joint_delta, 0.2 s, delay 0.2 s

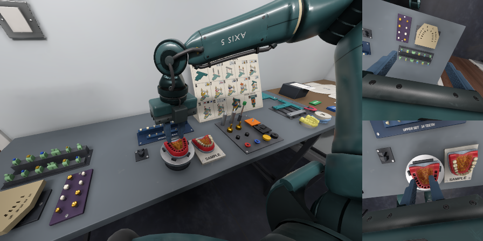R joints 142 32 -124 116 -51 73 61, 363 -121 102, 0 0 -100, 7 -100 0, 28. L joints -15 139 41 95 139 -99 34, 379 268 258, 0 0 -100, 0 100 0, 110. Torso joints 260. Base. Head -23 35. Camera 109 -35 345, 75 -32 -57, -39 -92 0

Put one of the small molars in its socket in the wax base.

R364418570309454552080490 B500500500
